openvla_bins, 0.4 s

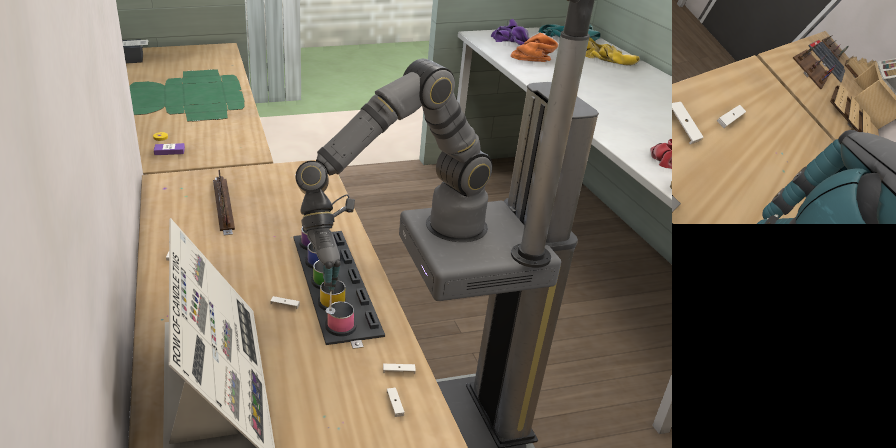R -11 122 1362, 0 87 49, 22 48 -85, 0, tips 13 31 105, 14 44 106, 5 36 61. Base. Camera 971, 1 -85 -53

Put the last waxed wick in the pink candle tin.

135 131 142 127 129 128 0 128 128 128 128 128 128 128 128 128 128 128 128
